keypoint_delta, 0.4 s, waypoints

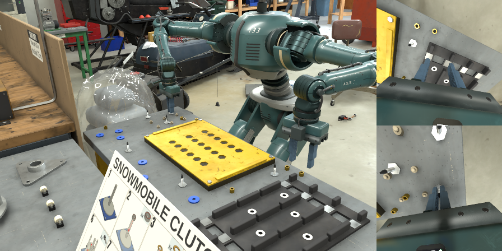R -106 565 1480, 0 100 -1, -54 1 84, 6. L 293 490 848, -1 100 0, 68 1 -73, 44. Base. Camera 585, -2 40 92, 100 5 0

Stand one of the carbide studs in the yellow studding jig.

R520466467495500503503500494 B500500500
